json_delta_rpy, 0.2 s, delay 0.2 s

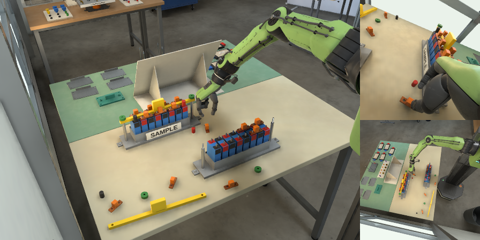R 266 -644 87, -4 14 -99, 99 -11 -5, 16, tips 15 25 125, 15 69 126, 6 43 74, -10 40 66. Base. Camera 628 390 879, -18 -78 -60, -97 26 -4

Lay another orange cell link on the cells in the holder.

{"arm": {"position": {"x": 1.0, "y": -2.2, "z": -3.1}, "rotation": {"roll": 0.4, "pitch": 0.1, "yaw": 0.2}}}
